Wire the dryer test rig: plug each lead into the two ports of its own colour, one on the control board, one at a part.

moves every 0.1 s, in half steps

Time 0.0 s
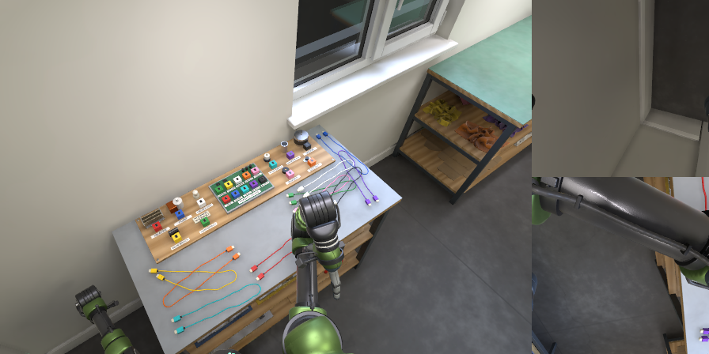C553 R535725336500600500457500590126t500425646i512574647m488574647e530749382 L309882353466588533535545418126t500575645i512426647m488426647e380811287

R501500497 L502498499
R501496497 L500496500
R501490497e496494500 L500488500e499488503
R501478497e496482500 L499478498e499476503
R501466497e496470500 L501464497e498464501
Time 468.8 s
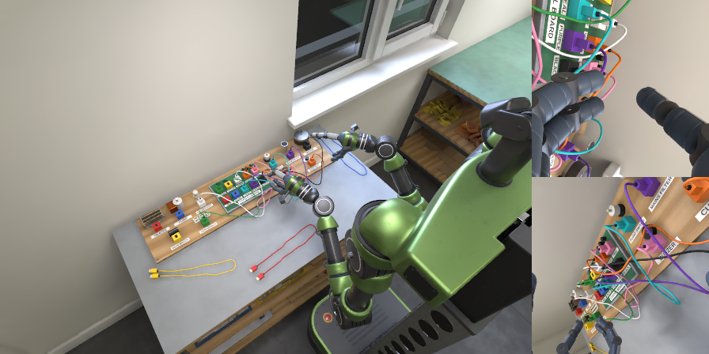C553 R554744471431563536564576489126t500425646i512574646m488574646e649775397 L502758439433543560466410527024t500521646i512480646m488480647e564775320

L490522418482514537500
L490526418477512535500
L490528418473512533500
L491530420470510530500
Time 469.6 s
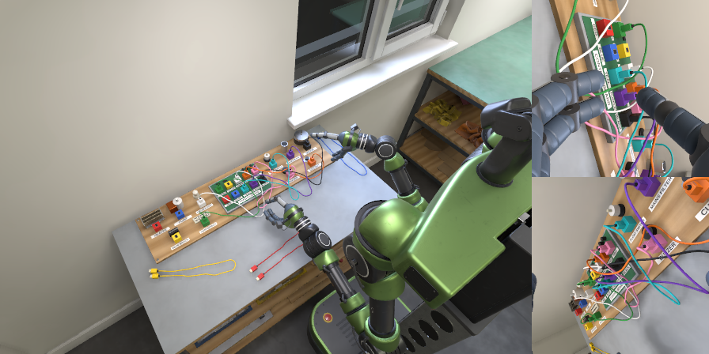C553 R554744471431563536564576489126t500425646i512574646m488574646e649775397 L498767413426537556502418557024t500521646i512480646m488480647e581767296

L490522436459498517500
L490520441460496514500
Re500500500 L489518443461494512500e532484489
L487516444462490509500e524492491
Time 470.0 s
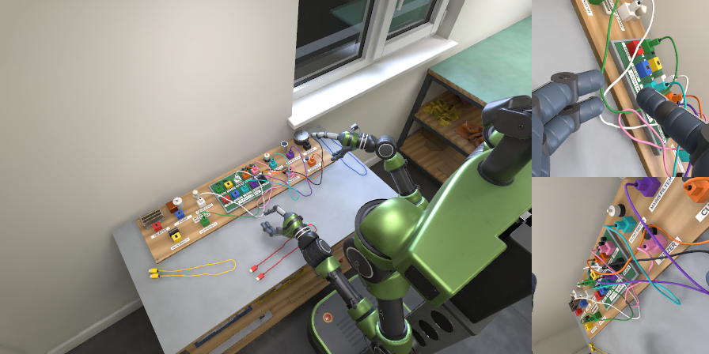C553 R554744471431563536564576489126t500425646i512574646m488574646e650774397 L496771403422542546508433574024t500521646i512480646m488480647e588762293

L485518441460488508500
L479510432457484507500
L480514434456482505500
L482514438458482504500
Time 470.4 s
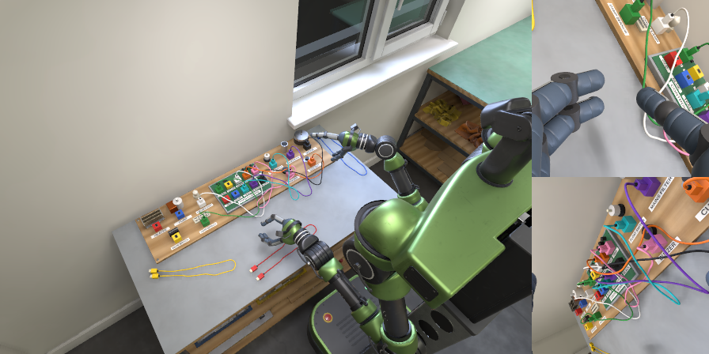C553 R554744471431563536564576489126t500425646i512574646m488574646e649775397 L494774393417548530505453588024t500521646i512480646m488480647e591762292

L483512440460480504500
L483512440461478503500
L481510441463478502500
L482508442463476502500
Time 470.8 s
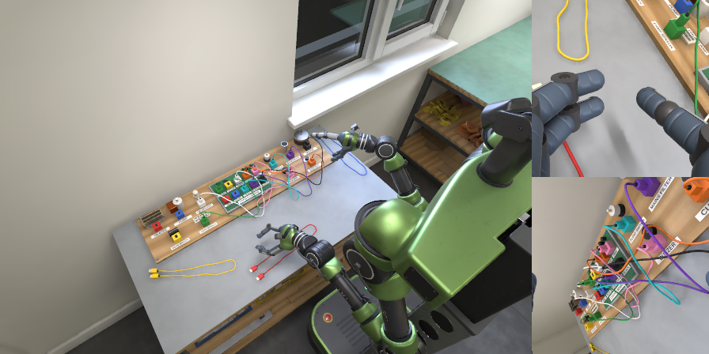C553 R554744471431563536564576489126t500425646i512574646m488574646e649775397 L490776382414551509495475597024t500521646i512480646m488480647e591762292

L481508447465476501500
L484508452465474501500
L485510459464474499500
L486510465464474499500
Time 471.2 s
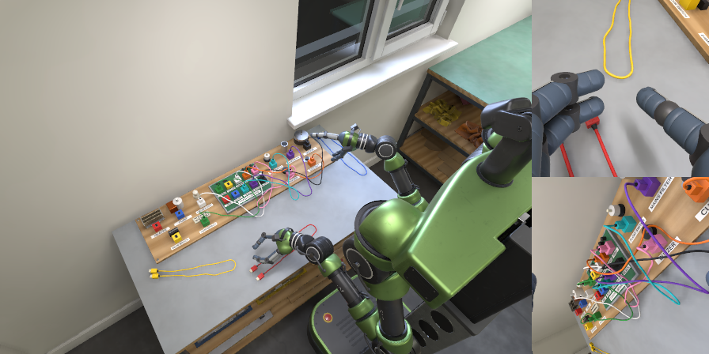C553 R554744471431563536564576489126t500425646i512574646m488574646e649775397 L487778373414550486481495598024t500521646i512480646m488480647e587764294

L488510470464476499500
L491508480466478498500
L494506487468480497500
L497502493474484497500
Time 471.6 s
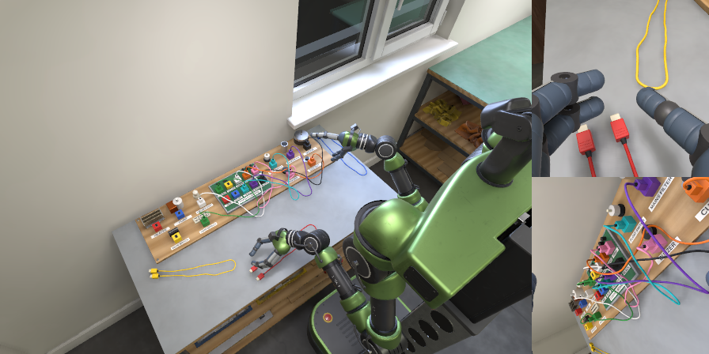C553 R554744471431563536564576489126t500425646i512574646m488574646e649775397 L485780369418545465468515594024t500521646i512480646m488480647e581768299

L500500496481488498500
L501498497488492499500
L501500497493496499500
hold
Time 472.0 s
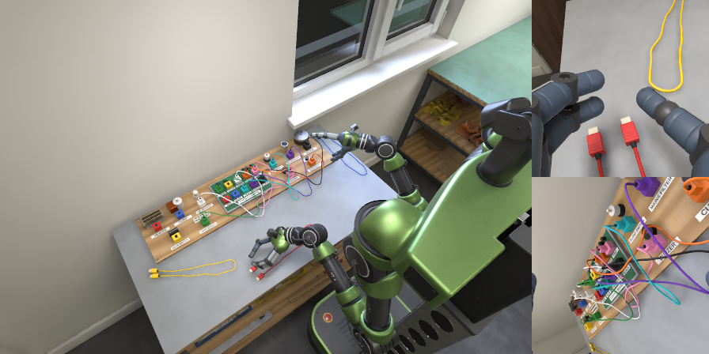C553 R554744471431563536564576489126t500425646i512574646m488574646e649775397 L485780368421543456463523590024t500521646i512480646m488480647e577770303

hold
L502498499
hold
L502500499
L501518502
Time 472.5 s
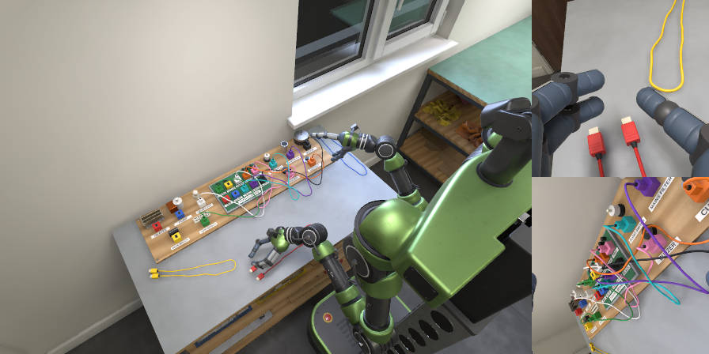C553 R554744471431563536564576489126t500425646i512574646m488574646e649775397 L485780368421542456463524590024t500521646i512480646m488480647e577770303

L501542502500498500500
L500560504
L500568504500498500500
L500562504
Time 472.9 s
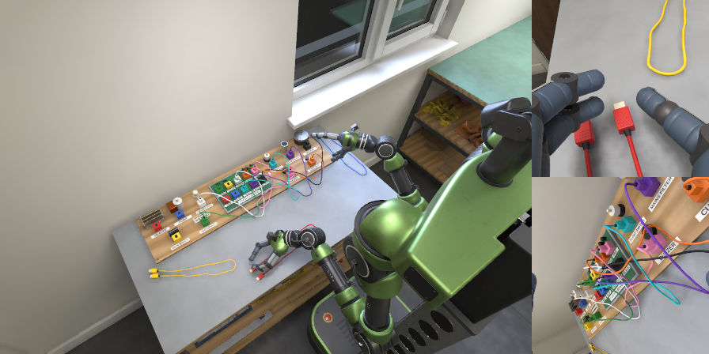C553 R554744471431563536564576489126t500425646i512574646m488574646e649775397 L485790369421542455462524589024t500521646i512480646m488480647e577770303

L501552502
L502538499
L502526499
L502516499
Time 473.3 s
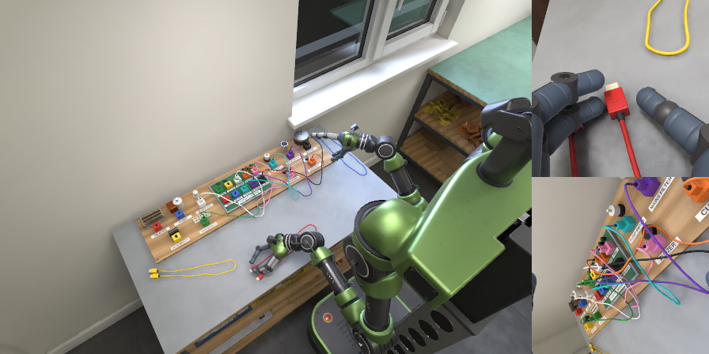C553 R554744471431563536564576489126t500425646i512574646m488574646e649775397 L485796369421542455462524589024t500521646i512480646m488480647e577770303

L502510499
L503508496
L506508493t500497500i500502500m500503500
Lt500494500i500505500m500505500
Lm500505500
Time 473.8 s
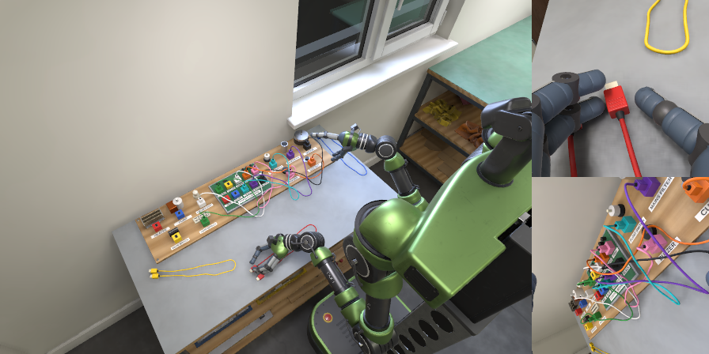C553 R554744471431563536564576489126t500425646i512574646m488574646e649775397 L485796369421542455462525589020t500519646i512481646m488481647e577770303

Lt500494500i500505500m500505500
Lt500494500i500505500m500506500
Lt500494499i500505500m500506499
Lt500494499i500505500m500507499
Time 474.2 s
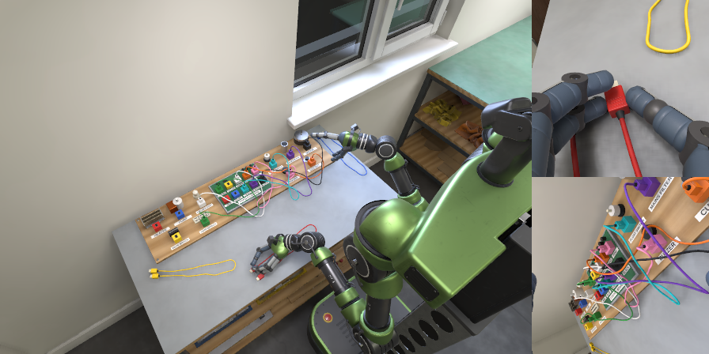C553 R554745471431563536564576489126t500425646i512574646m488574646e649775397 L485796369421542455462525589010t500512646i512487647m488483648e577770303

Lt500500499i500505500m500502499
Lt500501500i500505500
Li500505500
Li500502500
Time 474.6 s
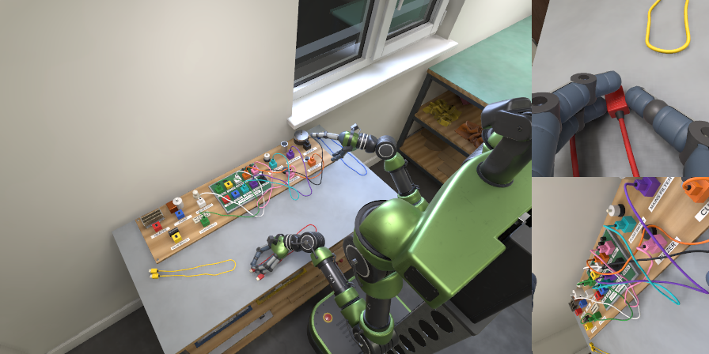C553 R554744471431563536564576489126t500425646i512574646m488574646e649775397 L485796369421542455462525589008t500513646i512493647m488483647e577770303

Lt500487494i500508496m500511496
Lt500473484i500518489m500523490
Lt500464474i500527483m500533483
Lt500469478i500521486m500535481
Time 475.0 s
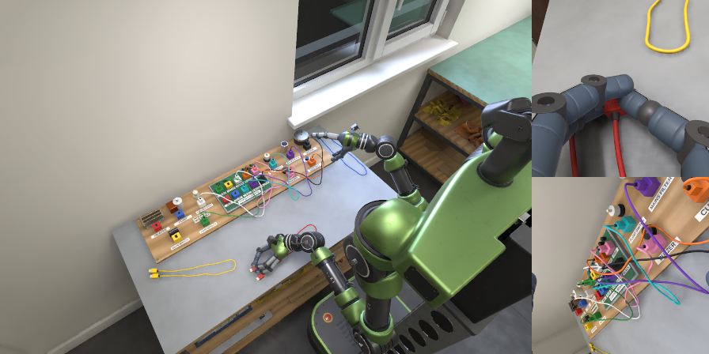C553 R554744471431563536564576489126t500425646i512574646m488574646e649775397 L485796369421542455462525589000t500506642i512502642m488482647e577770303

L502508495503498501500t500472481i500518488m500536480
Lt500474482i500517489m500535481
hold
hold
L502498495506496495500t500474483m500536480
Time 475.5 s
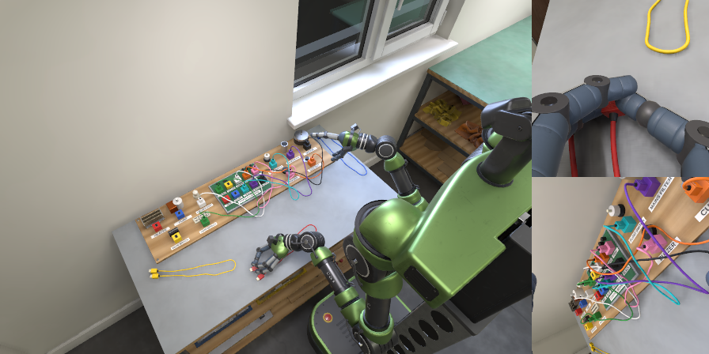C553 R554744471431563536564576489126t500425646i512574646m488574646e649775397 L485796369421542455462525589000t500505641i512503641m488482647e576770303

L501486497509496487500
L495466504516494477500m500537479
L493448519519496469500t500476485i500515490m500536480
L486432540523500465500t500481489i500511493m500532483
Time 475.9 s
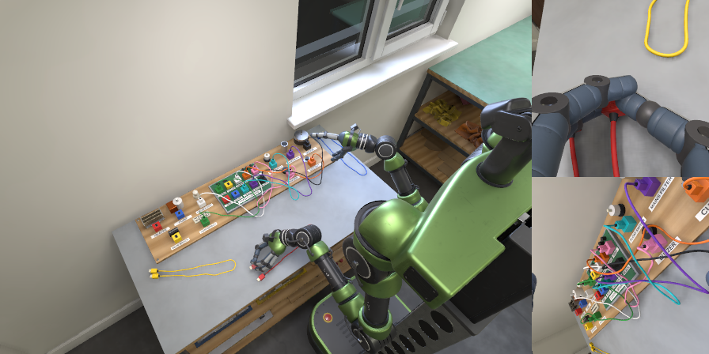C553 R554744471431563536564576489126t500425646i512574646m488574646e649775397 L485791371430556456463523590000t500505641i512503641m488482647e577771307

L477426559524502462500t500486493i500507496m500528486
L464420579527504463500t500491497i500503498m500523489
L457420591527504463500t500492498i500502499m500522490
L449422599529504462500t500491497
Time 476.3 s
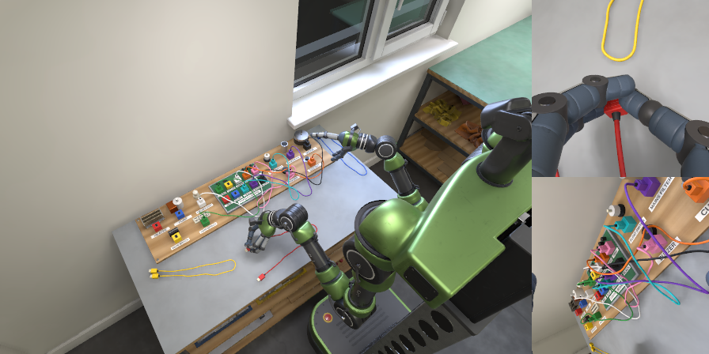C553 R554744471431563536564576489126t500425646i512574646m488574646e649775397 L479779385444576468469516594000t500508644i512502642m488483647e566775325

L448426600528504460500
L447430598528506460500t500488495i500504498
L448434595525508459500
L450444595523510460500
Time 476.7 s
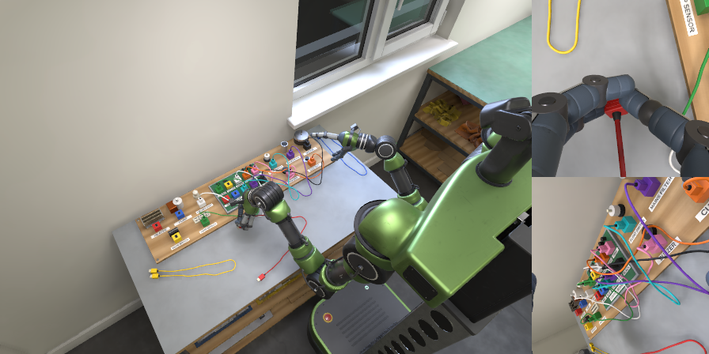C553 R554744471431563536564576489126t500425646i512574646m488574646e649775397 L470768402463591482475508596000t500508644i512501642m488483647e545773347

L448454595523510460500
L446470596522508458500
L446482596522508458500t500487494i500505497m500523490
L446498596524508458500t500483491i500508495m500526488
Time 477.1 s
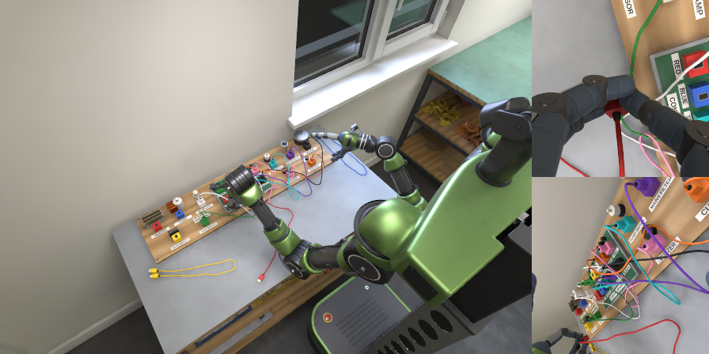C553 R554744471431563536564576489126t500425646i512574646m488574646e649775397 L462764419486599496481502598000t500508644i512502642m488483647e527763360

L449510593525508459500t500479489i500511494m500529486
L454526586525508459500t500476486i500513492m500531483
L459536577525506459500t500474483i500515490m500534481
L466548563522506458500t500471480i500517488m500537478
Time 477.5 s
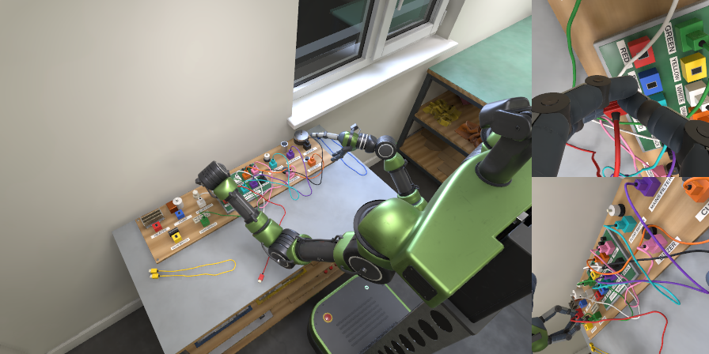C553 R554744471431563536564576489126t500425646i512574646m488574646e649775397 L454768434510599509485493599000t500506643i512504641m488483647e514755366

L472554549521506459500t500472481i500516489
L482554533518506463500
L489550519515504466500t500473482
L494538510511502473500
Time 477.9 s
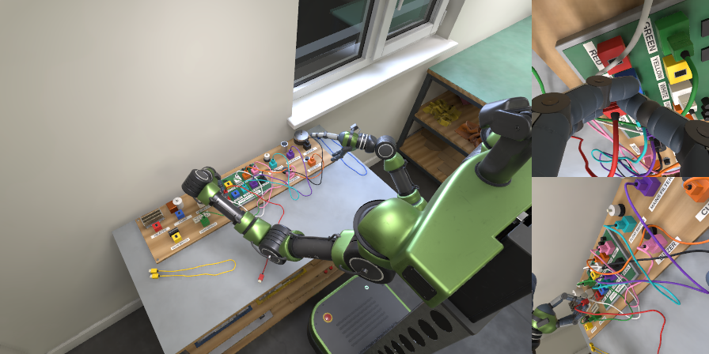C553 R554744471431563536564576489126t500425646i512574646m488574646e649775397 L451776440533593518486487598000t500506642i512504641m488483647e506748367

L497528504508502481500t500477487i500512493m500534481
L500514500506500488500t500482491i500508495m500530484
Lt500488495i500504498m500526487
Lt500492497i500501500m500523490
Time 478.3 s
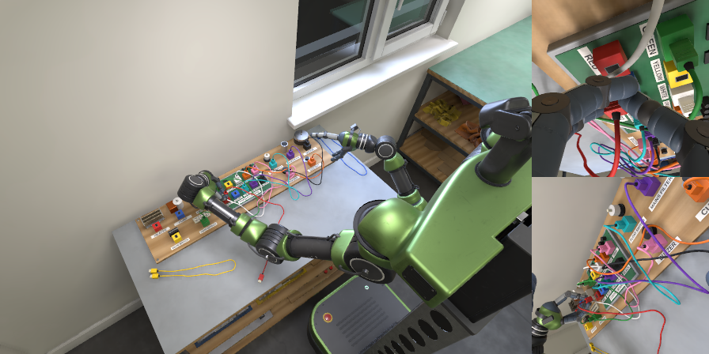C553 R554744471431563536564576489126t500425646i512574646m488574646e649775397 L451779440539590520485485598000t500507644i512503641m488483647e504746367

Lt500491496
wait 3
L503498501
hold
L504498500
L504498500
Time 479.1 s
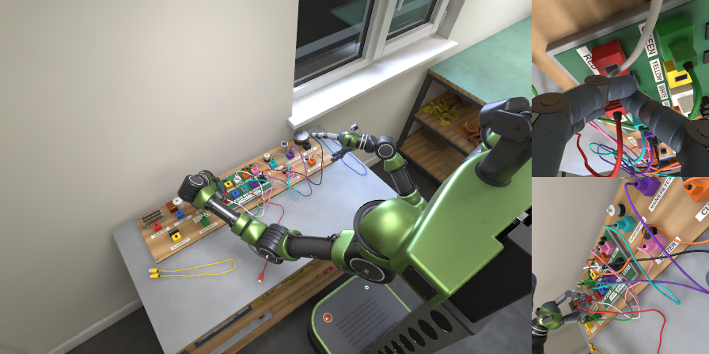C553 R554744471431563536564576489126t500425646i512574646m488574646e649775397 L451779441539590520485485598000t500508644i512503642m488484647e504747367

hold
hold
hold
L501502502496502497500
L500506504494504496500
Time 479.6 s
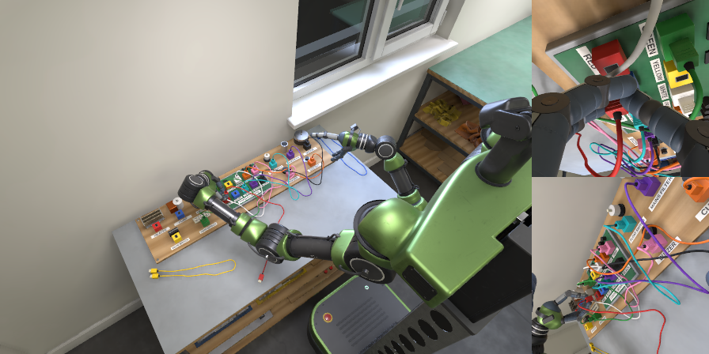C553 R554744471431563536564576489126t500425646i512574646m488574646e649775397 L451780441540590519485486598000t500508644i512503642m488484647e504746367

L498508505
L499508503t500484492i500503498m500518493
L502508499
L501508497
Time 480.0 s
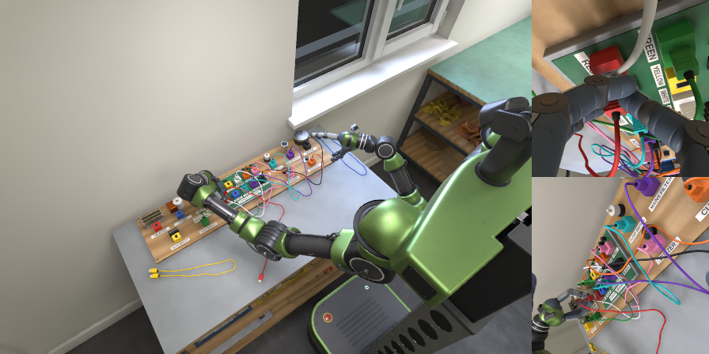C553 R554744471431563536564576489126t500425646i512574646m488574646e649775397 L451781441541590517486488598000t500507643i512502642m488483647e503744368

L499504494
L495502489
L491498486
L490498485
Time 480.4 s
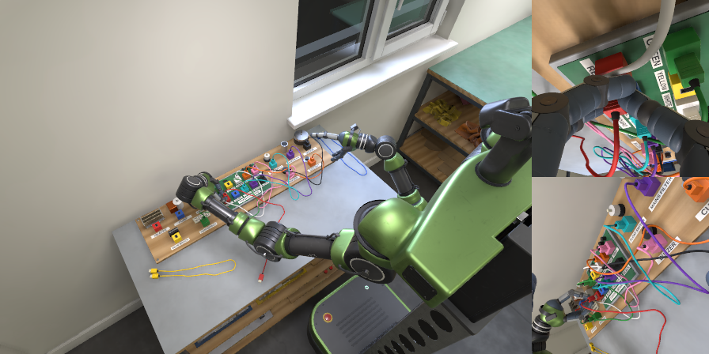C553 R554744471431563536564576489126t500425646i512574646m488574646e649775397 L449782440541590517486487598000t500507643i512502642m488482648e502744368

hold
hold
L504498503
L508498507
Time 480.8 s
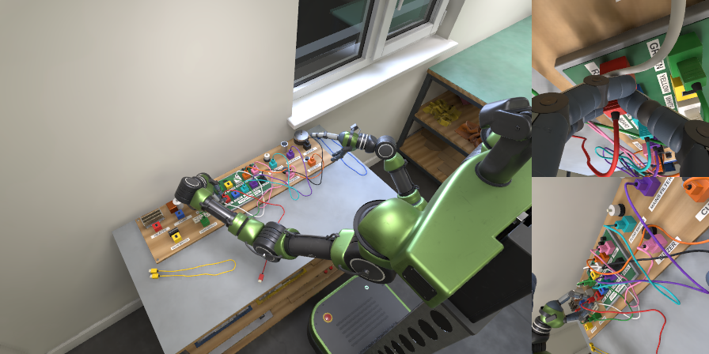C553 R554744471431563536564576489126t500425646i512574646m488574646e649775397 L449782439541590517486487598000t500507643i512502642m488482648e502744367

L510496511
L509496509
hold
L503500501
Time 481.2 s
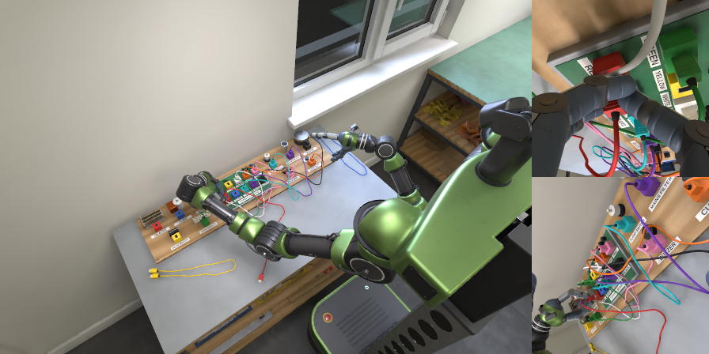C553 R554744471431563536564576489126t500425646i512574646m488574646e649775397 L450782441541590517486487598000t500507643i512502642m488482648e502744368

L502504499
L502506499
L502508499
L504508498
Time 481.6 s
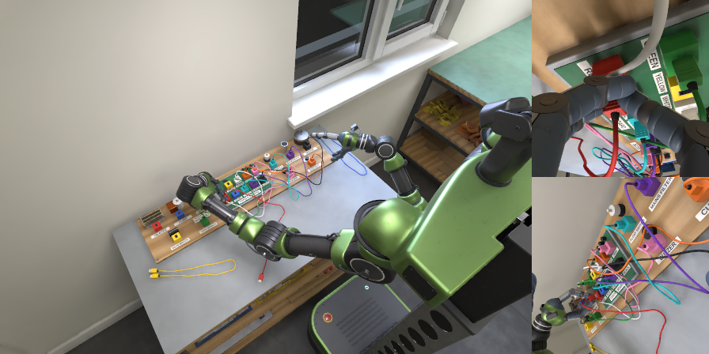C553 R554744471431563536564576489126t500425646i512574646m488574646e649775397 L450783441541590517486487598000t500507643i512502642m488482648e502744368

Lt500482490i500507496m500522491
L504506500t500479488i500510495m500526489
Lt500476485i500512493m500529487
Lt500473482i500514491m500532485
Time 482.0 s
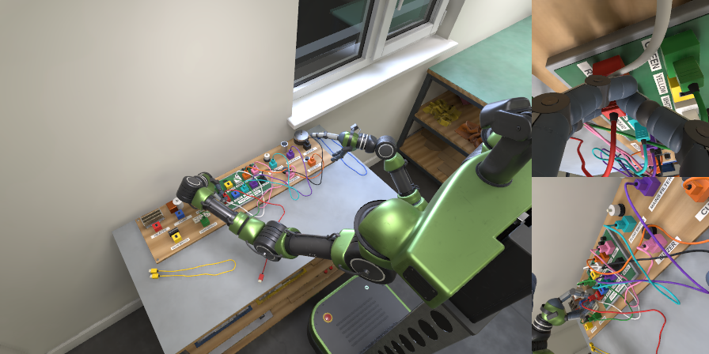C553 R554744471431563536564576489126t500425646i512574646m488574646e649775397 L450783441541590517486487598000t500505642i512503642m488482648e502744368

Lt500471479i500516489m500534482
Lt500470478i500517489m500536481
hold
hold
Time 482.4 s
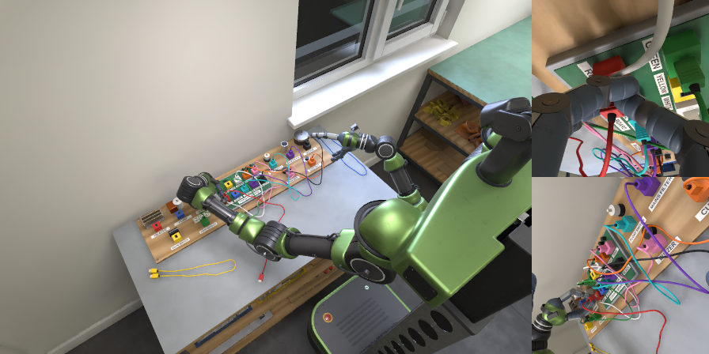C553 R554744471431563536564576489126t500425646i512574646m488574646e649775397 L450783441541590517486488598000t500504641i512505641m488481648e502744368

L502504499
L501508502495502498500
L501512502490502498500
L503514505481502502500
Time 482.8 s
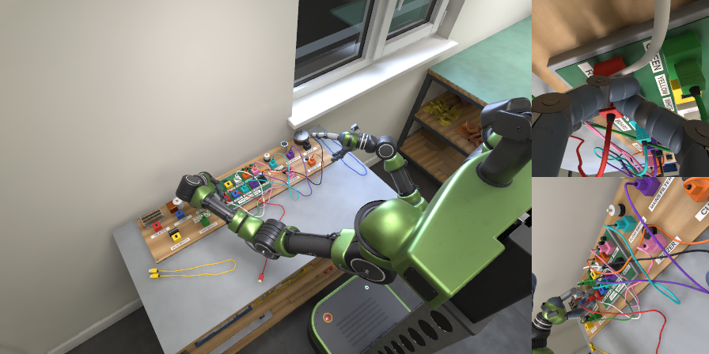C553 R554744471431563536564576489126t500425646i512574646m488574646e649775397 L450784441542590514487491599000t500503641i512505641m488481648e501742369

L506514508476500511500
L509512509475500518500
L510514506481500520500
L508518503
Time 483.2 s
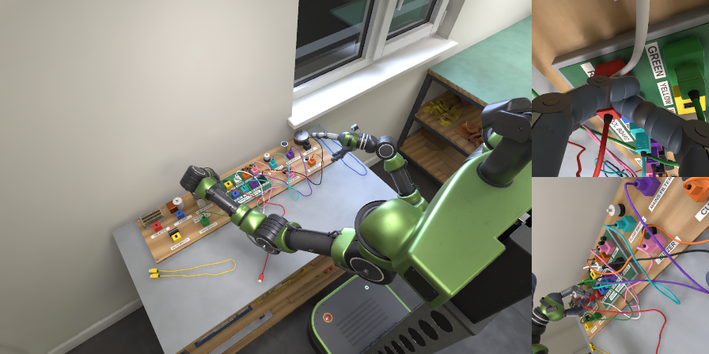C553 R554744471431563536564576489126t500425646i512574646m488574646e649775397 L450784441534594502488502599000t500502640i512505640m488480648e502741373

L504520500497500504500t500474481
L500520496506500490500
L497520495513500481500
L495518494514500478500
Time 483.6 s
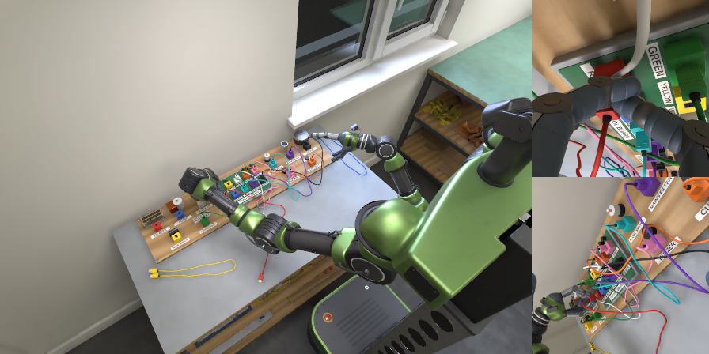C553 R555744471431563536564576489126t500425646i512574646m488574646e649775397 L450784441540592505488499599000t500502640i512506640m488479648e501740372

L495518494513498481500
L498516496506498490500
L504514498500498500500
L508514503492500515500
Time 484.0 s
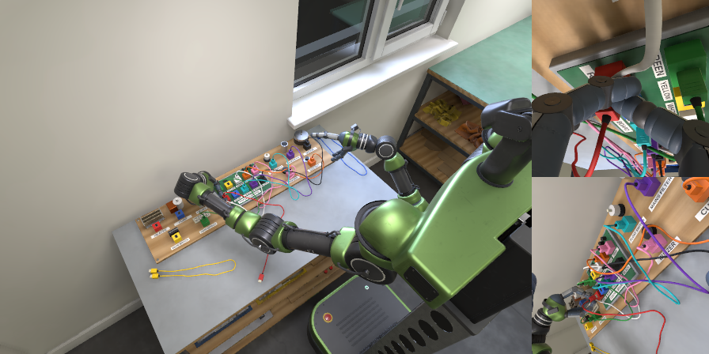C553 R554744471431563536564576489126t500425646i512574646m488574646e649775397 L449785441544589509487497599000t500502640i512506640m488479648e499738371

L512514506485500525500
L513514505482500528500
L513516505482500526500
L510518502490498516500
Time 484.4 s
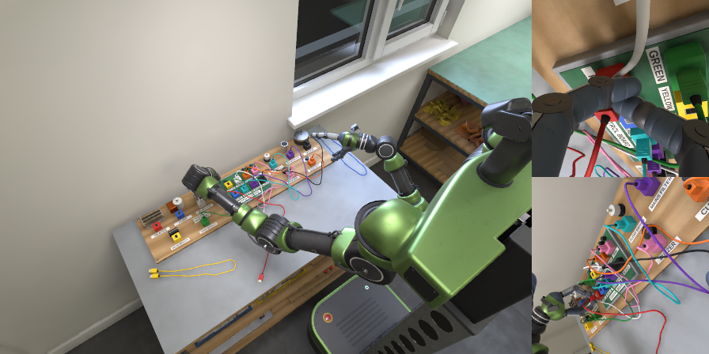C553 R554744471431563536564576489126t500425646i512574646m488574646e649775397 L450785441531595500488504599000t500501639i512506640m488479648e503742373

L506520499497498504500
L503520496505500491500
L500520496508500485500
L500520496507500488500
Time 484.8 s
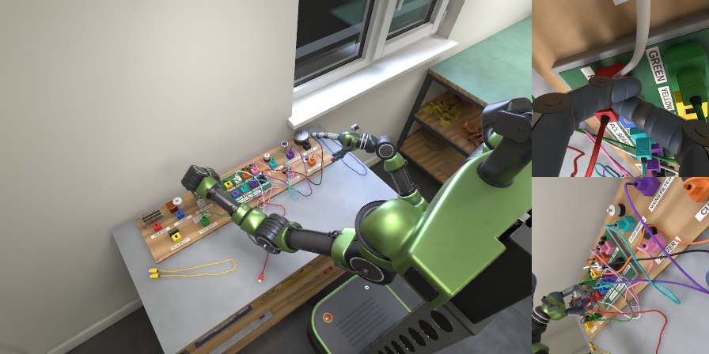C553 R554744471431563536564576489126t500425646i512574646m488574646e649775397 L450785441535594502488502599000t500501639i512506640m488479648e503741373

hold
hold
hold
hold
L504518500493500503500
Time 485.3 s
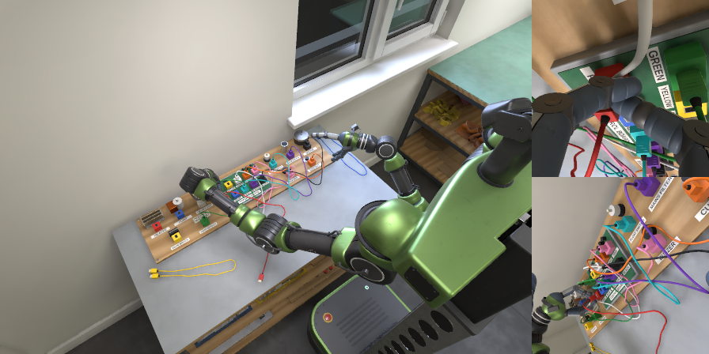C553 R555744471431563536564576489126t500425646i512574646m488574646e649775397 L450785441536593503488501599000t500501639i512506640m488479648e502741373

L505518502486500504500
L505518502483500501500
L504520500485500496500
L502520499491500491500
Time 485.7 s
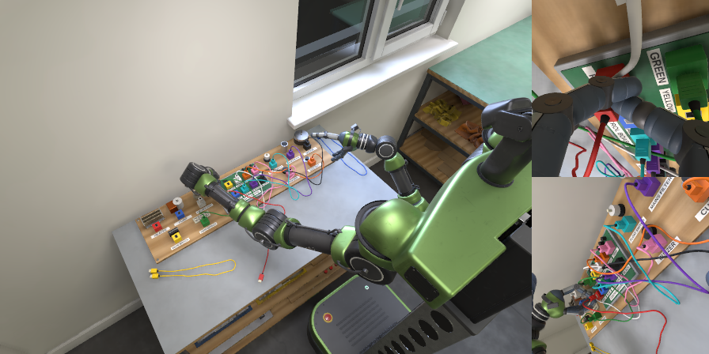C553 R555744471431563536564576489126t500425646i512574646m488574646e649775397 L450785442536593496488509599000t500501639i512506640m488479648e501738375

L503518496498500490500
L505518497497498499500
L508516498492498511500
L510516502485498520500
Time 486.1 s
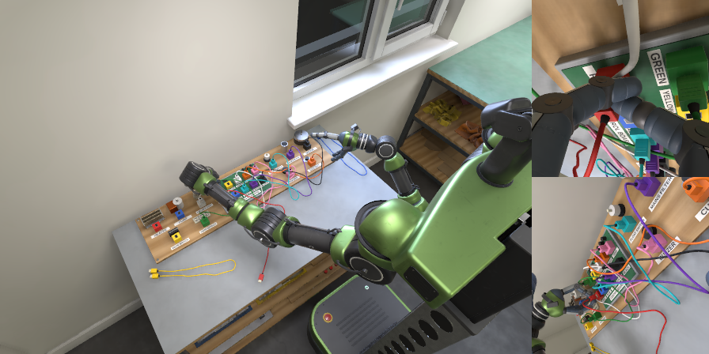C553 R554744471431563536564576489126t500425646i512574646m488574646e649775397 L450785442536593494488511599000t500501639i512506640m488479648e500736376

L512518501481500525500
L512518501485500520500
L508520498492500511500
L505522496502500495500
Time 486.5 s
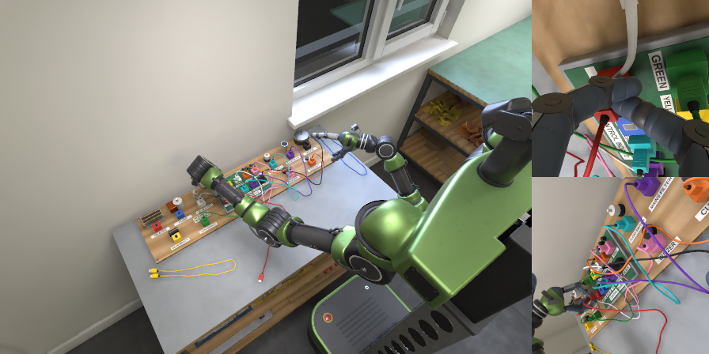C553 R555744471431563536564576489126t500425646i512574646m488574646e649775397 L450785442527596488486517598000t500501639i512506640m488479648e504739378

L502522495508500485500
L502520495
L502518495505500491500
hold
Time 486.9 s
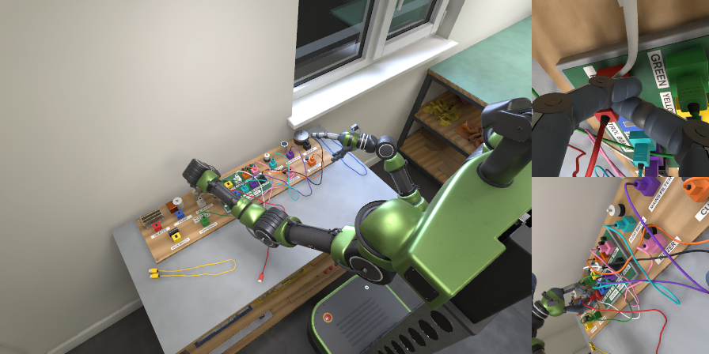C553 R555744471431563536564576489126t500425646i512574646m488574646e649775397 L450785442533594492487513598000t500501639i512506640m488479648e502737377

hold
L505518497
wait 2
L505518496499500498500
L503520496502500495500
L503520496503500492500
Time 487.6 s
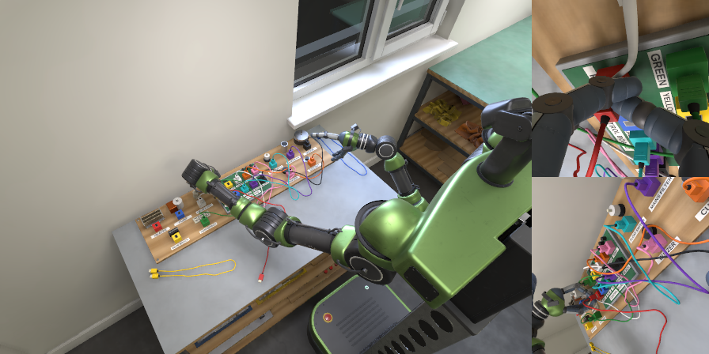C553 R555744471431563536564576489126t500425646i512574646m488574646e649775397 L450785442534594492487513598000t500501639i512506640m488479648e501737377

L502522495504500489500
L502520495501500493500
L505520497495500503500
L508518498487500515500
